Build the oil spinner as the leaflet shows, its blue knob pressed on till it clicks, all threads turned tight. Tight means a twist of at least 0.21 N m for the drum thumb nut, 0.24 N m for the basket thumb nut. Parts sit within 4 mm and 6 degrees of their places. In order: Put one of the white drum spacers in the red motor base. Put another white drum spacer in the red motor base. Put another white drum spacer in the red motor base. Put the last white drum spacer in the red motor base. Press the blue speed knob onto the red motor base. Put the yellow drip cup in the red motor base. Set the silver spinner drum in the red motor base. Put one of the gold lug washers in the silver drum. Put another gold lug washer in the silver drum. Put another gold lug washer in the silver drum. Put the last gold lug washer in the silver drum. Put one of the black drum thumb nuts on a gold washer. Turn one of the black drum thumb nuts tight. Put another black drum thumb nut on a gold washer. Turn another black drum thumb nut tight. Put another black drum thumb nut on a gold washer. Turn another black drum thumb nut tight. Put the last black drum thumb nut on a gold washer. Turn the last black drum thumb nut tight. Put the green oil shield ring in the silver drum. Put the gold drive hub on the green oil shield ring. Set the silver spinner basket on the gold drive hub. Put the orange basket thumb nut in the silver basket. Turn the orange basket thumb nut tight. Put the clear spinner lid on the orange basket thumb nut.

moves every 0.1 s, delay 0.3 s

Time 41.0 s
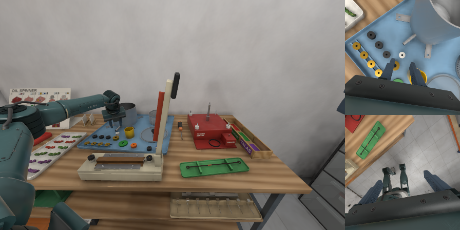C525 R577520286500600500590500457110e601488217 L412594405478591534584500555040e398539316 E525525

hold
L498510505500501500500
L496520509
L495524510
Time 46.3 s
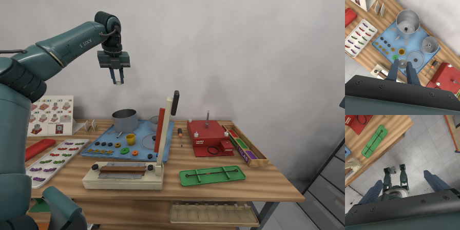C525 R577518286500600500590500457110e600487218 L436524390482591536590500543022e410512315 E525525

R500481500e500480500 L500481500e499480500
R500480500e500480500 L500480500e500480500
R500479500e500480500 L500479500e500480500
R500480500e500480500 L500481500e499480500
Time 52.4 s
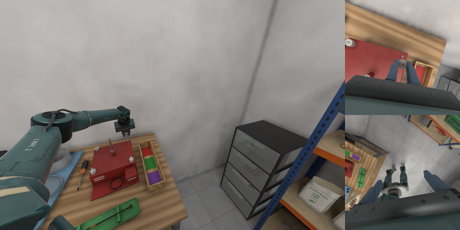C525 R577520286500600500590500457110e601488217 L421615415481591536589500546022e410546325 E525525

hold
L500499499
hold
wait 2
L497505508
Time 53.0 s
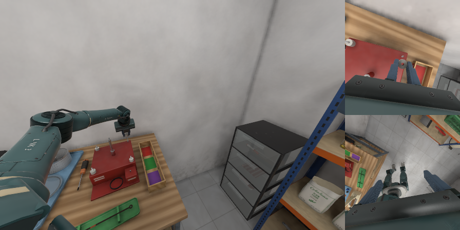C525 R577520286500600500590500457110e601488217 L421614415481591536589500546022e410546325 E525525

L494511514
L495513512
L497511507
L498510503
L499509501
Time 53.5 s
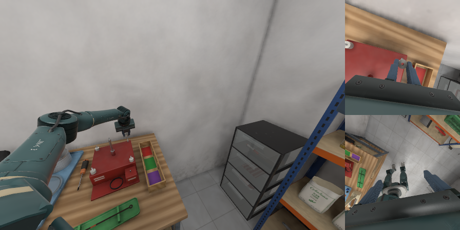C525 R577520286500600501590500457110e601488217 L420617418482591536589500546022e413548327 E525525

L500509500
L500508500
L500504500
hold
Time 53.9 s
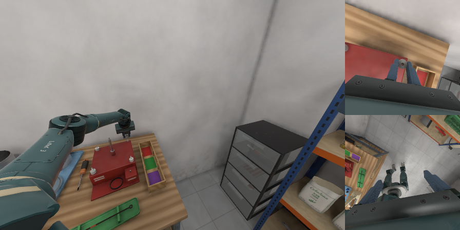C525 R577520286500600500590500457110e601488217 L419621420481591536589500546022e416551328 E525525

hold
L500508500
L500516500
L500518500
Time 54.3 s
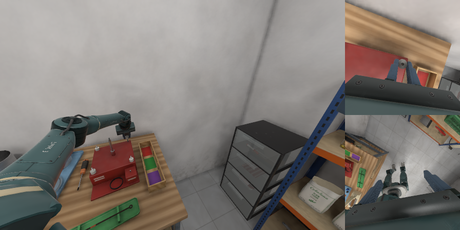C525 R577520286500600500590500457110e601488217 L419623420481591536589500546022e417552328 E525525

L500514500500500500514
L500507500
L500502500
hold
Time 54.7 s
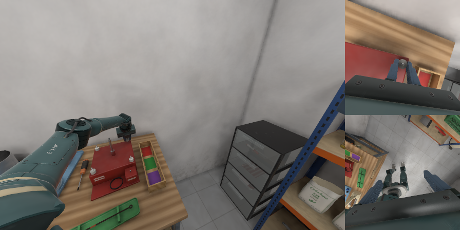C525 R577520286500600500590500457110e601488217 L419629419481591536589500546022e419555329 E525525

L500497500
L500485500
L501471499500500500512e491479498
L511459493498500499500e488472497
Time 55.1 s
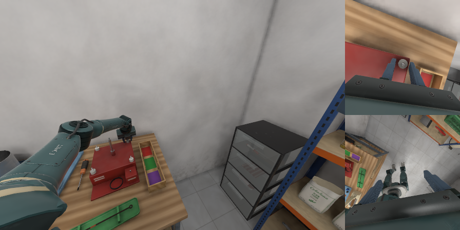C525 R577520286500600500590500457110e601488217 L419631419481591536589500545036e419556329 E525525

L520453486495501498500
L528452482494501497500
L532454480493500496500
L535453478492501496500
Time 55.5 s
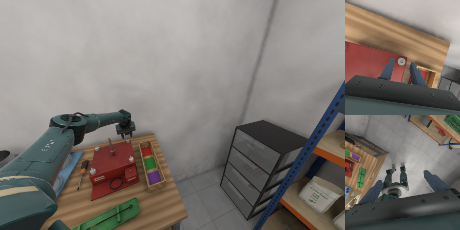C525 R577520286500600500590500457110e601488217 L421619418482592535589500545045e416548328 E525525

L535453477492501496500
L535453478492501496500
L535452478492502496500
L535452478492503496500
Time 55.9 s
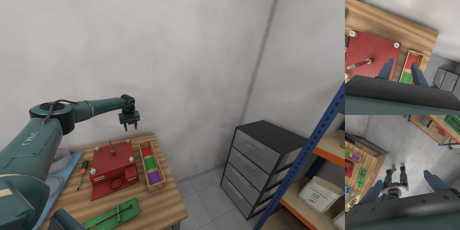C525 R577520286500600500590500457110e601488217 L434598410487596526590500544048e413538326 E525525

L535453478492503497500
L534453478492503497500
L534453478492503496500
L532456480492503497500e524479500
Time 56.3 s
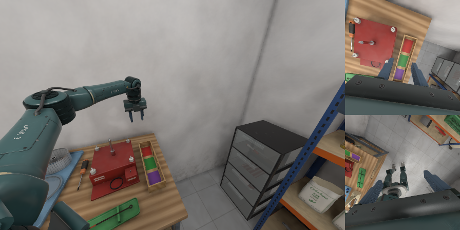C525 R577520286500600500590500457110e601488217 L451574398494599514591500541048e418528326 E525525

L529460482493503497500e525479500
L522469486495502498500
L515479490497502498500
L507489495498501499500
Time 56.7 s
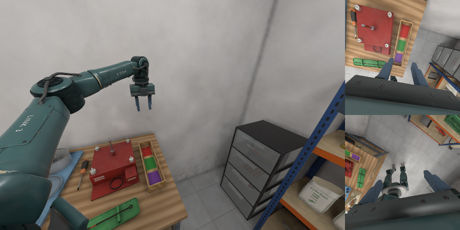C525 R577520286500600500590500457110e601488217 L465554389499600503593500537048e428519327 E525525

hold
hold
hold
hold
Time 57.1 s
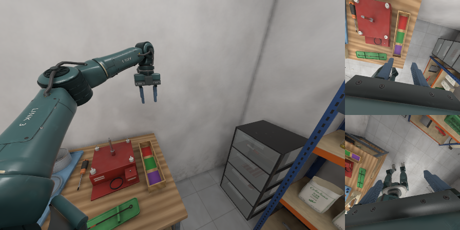C525 R577520286500600500590500457110e601488217 L471546385501600499594500535048e432516327 E525525

hold
L500501500
hold
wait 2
B497502504
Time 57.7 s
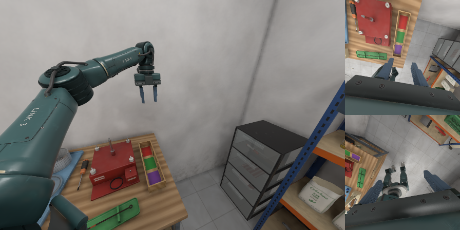C525 R577520286500600500590500457110e601488217 L471546385501600499594500535048e432516327 E525525

B489507514
L499500500 B479514528
B468521542
B459526553
B454528560
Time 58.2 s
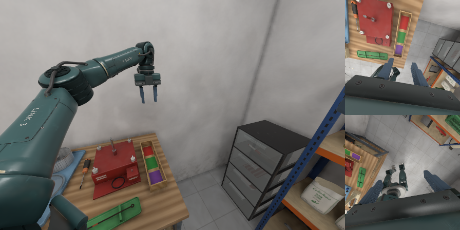C526 R577520286499600500590501457110e598488218 L471547385500600498594500535048e428516324 E525525

B452529563
B454528561
B458526555
B464522548
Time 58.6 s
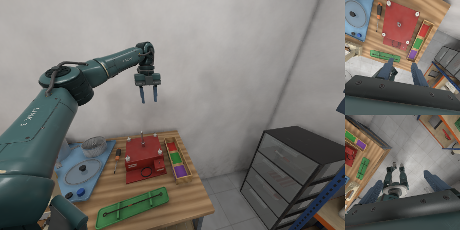C525 R577520286500600500590500457110e601488217 L471547385501600499594500535048e432516326 E525525

B474517536
B485510521
hold
hold
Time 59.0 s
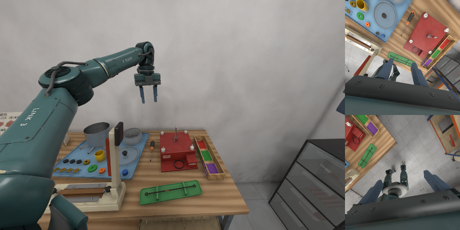C525 R577520286500600500590500457110e600488218 L471546385501600499594499535048e430516325 E525525

hold
hold
hold
hold
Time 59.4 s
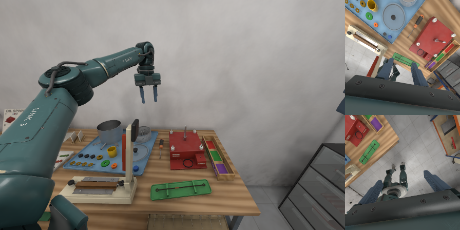C525 R577520286500600500590500457110e600488217 L471546385501600499594500535048e431516327 E525525

hold
hold
hold
L493515499498498499500
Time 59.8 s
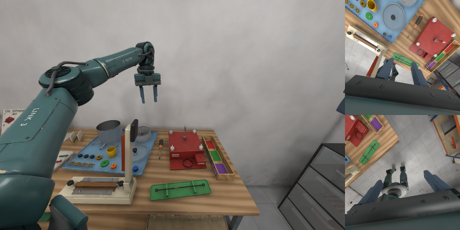C525 R577520286500600500590500457110e601488217 L471546385501600499594500535048e432516327 E525525

L487531498496495498500
L480545497494492497500
L477553496494491496500
L476557495493490496500
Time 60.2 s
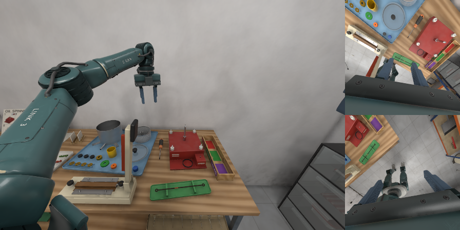C525 R577520286500600501590500457110e600488218 L470549385501600498593500536048e430518327 E525525

L476558495493490496500
L476558496493489496500
L476558496493488495500
L476558496493488495500
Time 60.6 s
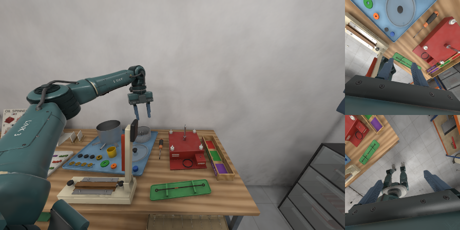C525 R577520286500600500590500457110e601488217 L459574383508599487587499550048e415532326 E525525

L476558496494488495500e488522496
L476558497494487494500e491521496
L477558497494487494500
L480555497495488495500
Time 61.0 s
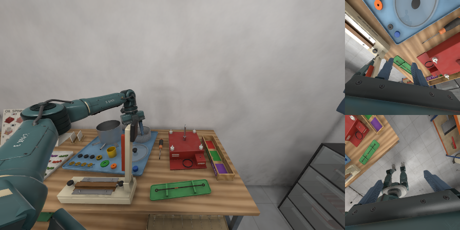C525 R577520286500600500590500457110e601488217 L449600382519596479576499565048e408543324 E525525

L485550498497490497500
L492541498498494498500
L498528498
L500515499
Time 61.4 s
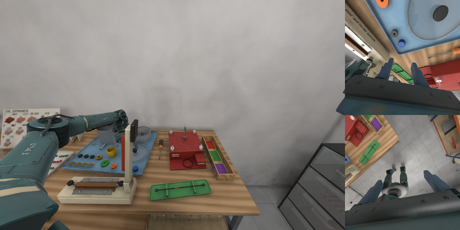C525 R577520286500600500590500457110e601488217 L439626380531592475563500578048e408554323 E525525

hold
hold
hold
hold
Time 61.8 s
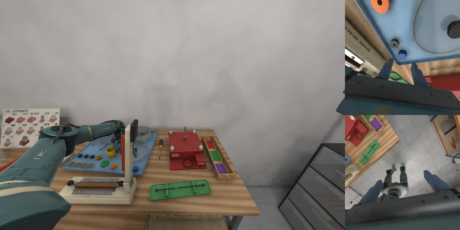C525 R577520286500600500590500457110e601488217 L438636379533591475560500580048e410558324 E525525

hold
L501500500
L502499501
hold
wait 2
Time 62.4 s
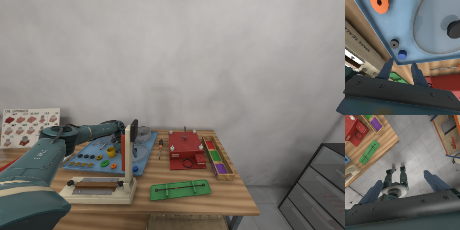C525 R577520286500600500590500457110e601488217 L438636380533591475560500580048e410558324 E525525

L503511496
L506522493
L507525493
L507522494
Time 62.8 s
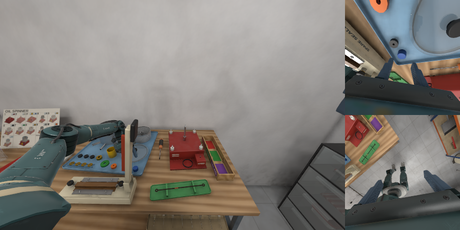C525 R577520286500600500590500457110e601488217 L439638379533591476560500580048e410558324 E525525

L505517495
L504513496
L503508498
L502505499500500500460
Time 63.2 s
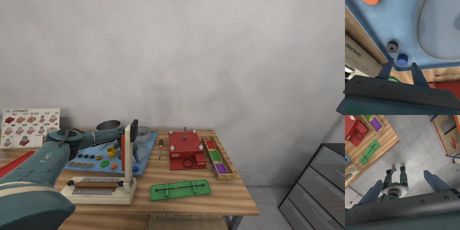C525 R577520286500600500590500457110e601488217 L442647377533591475560500580048e411562324 E525525

L501502499500500500460
L500501500501500500460
L500500500501500500461
hold
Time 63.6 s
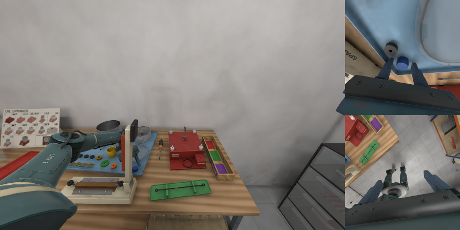C525 R577520286500600500590500457110e601488217 L443650376533591475560500580039e412564324 E525525

hold
L500497500
L500484500500501500500
L502469499499505500500
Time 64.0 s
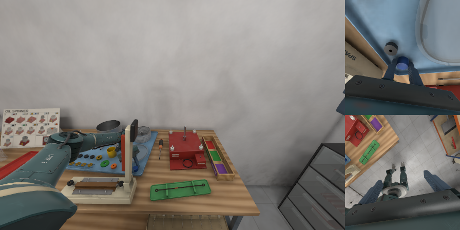C525 R577520286500600500590500457110e601488217 L443650375533591476560499580031e412564324 E525525

L508455495499514500500
L514446491500522500500e496474503
L516442490500527500500e500473503
L517441490499529500500e505475504
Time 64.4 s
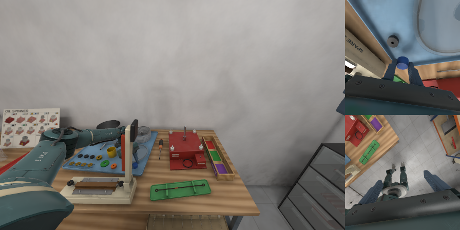C525 R577520286500600500590500457110e601488217 L445638375530591473568500573031e409557323 E525525

L517441490499529500500
L517441490499528500500
L517441491499527500500
L517442492500527500500
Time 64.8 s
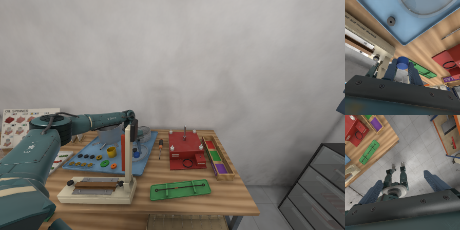C525 R577520286500600500590500457110e601488217 L452611370516592463592500538031e410546325 E525525

L517441491500527500500
L517441491499526500500e521467503
L516445492499524500500e524459501
L515450494500521500500e523461497
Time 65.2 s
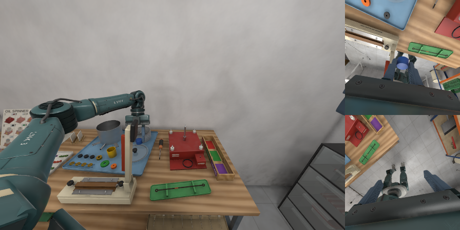C525 R577520286500600500590500457110e601488217 L458588367501592460600500502031e414539326 E525525

L512462495500517500500e520467495
L507474497499511500500e516473494
L503486499499506500500e509484496
L501496500
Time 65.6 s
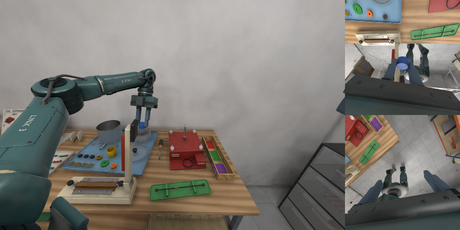C525 R577520286500600500590500457110e600487218 L465565364487592462595500468031e423523327 E525525

hold
hold
hold
B500499499
B502497491
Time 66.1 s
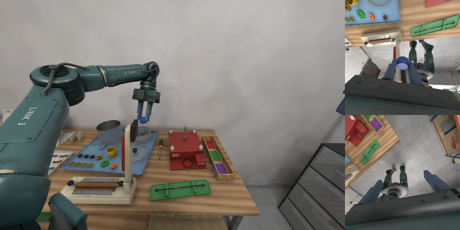C525 R577520286500600500590500457110e601488217 L466560363484591462592500460031e428516325 E525525

B506492476
B510485460
B512480447
B514477438
L501499499501500500500 B514476433
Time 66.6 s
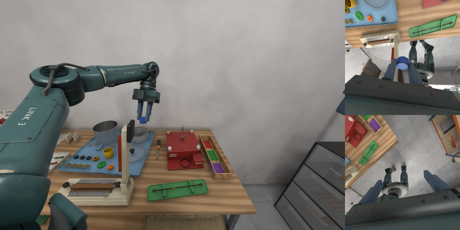C525 R577520286500600500590500457110e602488217 L466560363484591462592499461031e429516325 E525525

B514476435
B513478441
B511482452
B508487465
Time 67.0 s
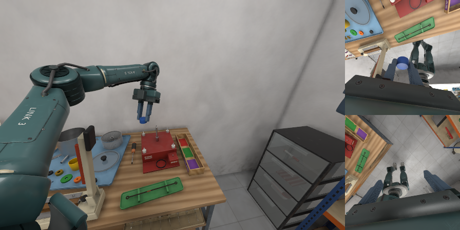C525 R577520286500600500590500457110e602488215 L466560363484591463592500460031e432516327 E525525

B504494481
hold
hold
hold
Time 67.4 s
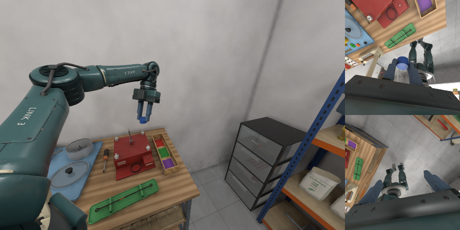C525 R577520286500600501590501457110e600488217 L466560363484591463592500460031e427516325 E525525

L501500500
hold
hold
hold
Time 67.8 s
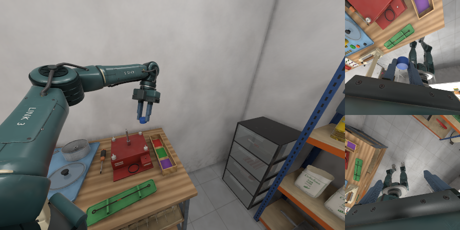C525 R577520286500600500590500457110e601488217 L466560363484592463592500461031e428516325 E525525

L497515506500504500500
L495532512500509500500
L492546517500514500500
L490554520500517500500
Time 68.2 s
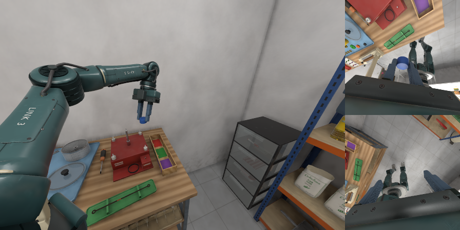C525 R577520286500600500590500457110e601488217 L466560363484592463592500460031e428516325 E525525

L490559522500519500500
L490559523500521500500
L490560523501522500500e513526509
L489560523501523500500e515525508
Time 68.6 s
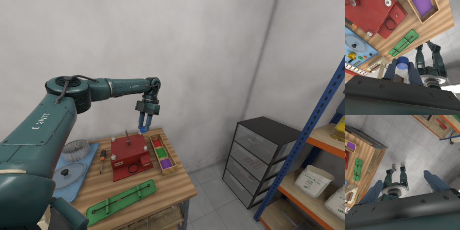C525 R577520286500600500590500457110e601488217 L463579370477591466582500443031e430524329 E525525

L490556521501522500500e513527506
L492553519501520500500e510534505
L496541512501512500500
L498529505501505500500
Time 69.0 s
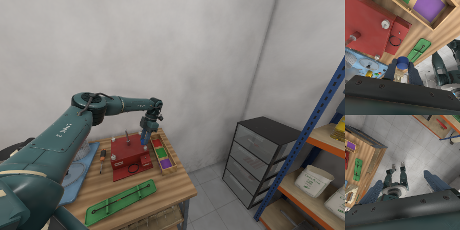C525 R577520286500600500590500457110e601488217 L458605380467591475560499420031e436536333 E525525

L500515502
hold
hold
hold
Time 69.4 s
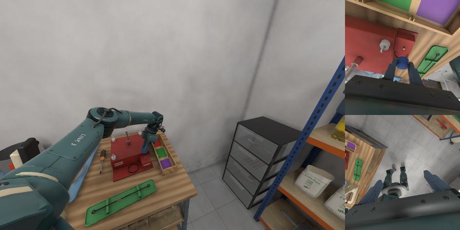C525 R577520286500600500590500457110e601488217 L456624385463591483542500409031e440548335 E525525

hold
hold
L500509500
L500519500
L500520500
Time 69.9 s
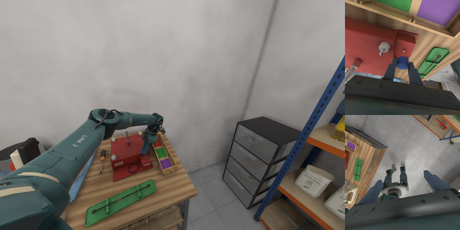C525 R577520286500600500590500457110e601488217 L456625385463591483542500409031e440548335 E525525

L500516500
L500512500
L500509500500501500500
L500505500
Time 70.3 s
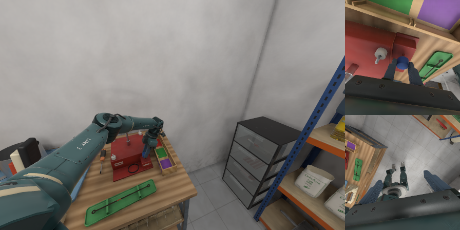C525 R577520286500600500590500457110e601488217 L456633385463591483542500409031e442553335 E525525

hold
hold
L500500500
hold
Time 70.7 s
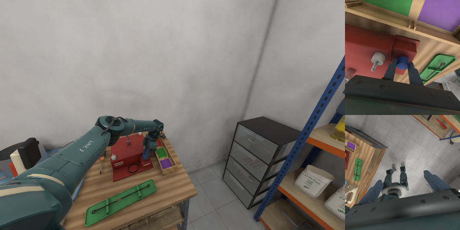C525 R577520286500600500590500457110e601488217 L456636386463591483542500409031e443555335 E525525

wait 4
L499500500
hold
hold
L500504499
L500509499
L499511500
L499510500
L499511499
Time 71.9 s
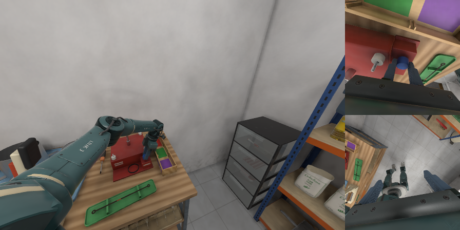C525 R577520286500600500590500457110e601488217 L456636386463591483542500409031e443555335 E525525

hold
L499511499499500499500
hold
hold
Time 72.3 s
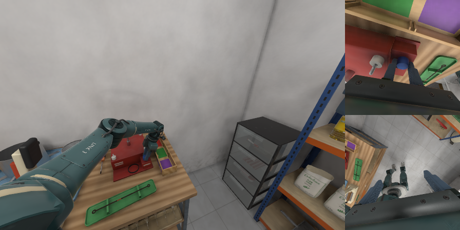C525 R577520286500600501590500457110e600488218 L456638386462591484542501409031e445557335 E525525

L499504499
L499500499
L499499499
hold
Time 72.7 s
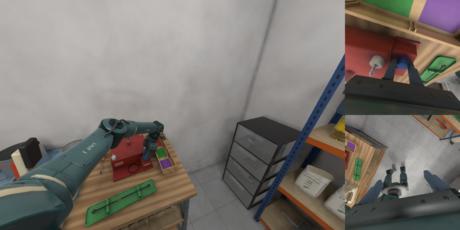C525 R577520286500600501590500457110e600488218 L456638386463591483542500409031e445557335 E525525

hold
L500500500500500500500
hold
hold
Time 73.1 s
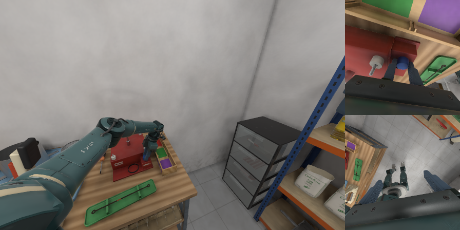C525 R577520286500600500590500457110e600488217 L456637386463591483542500409031e444556334 E525525

hold
L500500499500500500513
hold
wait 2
L500493500
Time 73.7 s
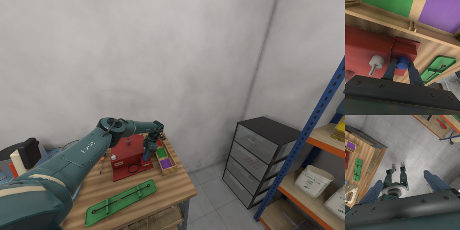C525 R577520286500600500590500457110e601488217 L456638385463591483542500409041e444556335 E525525

L499478500
L496461499500500500528
L493448498499500500500
L492440498
